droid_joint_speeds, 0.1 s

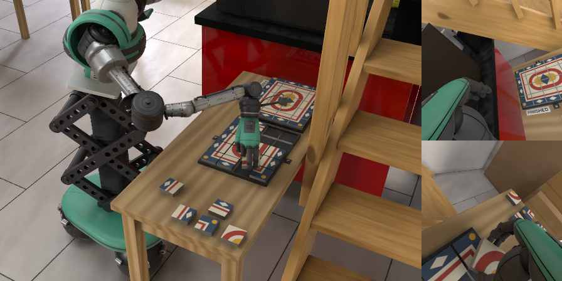R joints 67 43 -59 84 35 -108 115, 573 -337 63, 3 6 -100, 4 -100 -6, 50, tips 15 14 124, 24 79 125, 7 80 125, -10 42 57, -22 42 51. L joints 85 61 -33 114 72 -107 39, 479 275 382, 0 0 -100, -100 0 0, 96, tips 15 12 123, 21 -106 124, 4 -106 125, -13 -107 122, -28 -104 102. Torso joints 211. Camera 625 -1619 1081, -12 79 -60, 99 15 1

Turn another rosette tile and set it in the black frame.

[0.40, -0.42, -0.44, -0.55, 0.59, -0.25, 1.04, 0.63, 0.000, 0.000, 0.000, 0.000, 0.000, 0.000, 0.000, 0.000, 0.000, -0.009, 0.011, -0.011, 0.000, 0.000, 0.000, 0.03, -0.02, 0.00, -0.01, 0.00, -0.03, 0.00, 0.00, 0.000, 0.000, 0.000, 0.000, 0.000, 0.000, 0.000, 0.000, 0.000, 0.000, 0.000, 0.000, 0.000, 0.000, 0.000, -0.007]
